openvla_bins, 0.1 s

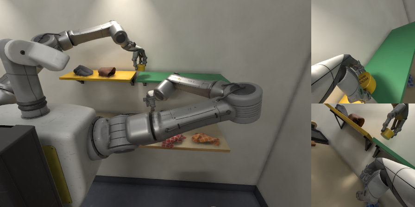R -31 23 928, -11 74 67, -30 -66 69, 38, tips 14 24 134, 25 78 136, 6 78 135, -11 79 131. L -93 -234 981, 10 81 57, -56 52 -65, 52, tips 13 -14 134, 25 -82 136, 7 -83 135, -11 -76 132. Base. Camera 622, 2 -91 -42

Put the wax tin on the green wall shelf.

128 128 128 128 128 128 93 128 128 128 128 128 128 128 128 128 128 128 128 134 127 139 128 130 129 92 128 128 128 128 128 128 128 128 128 128 128 128 128 128 128
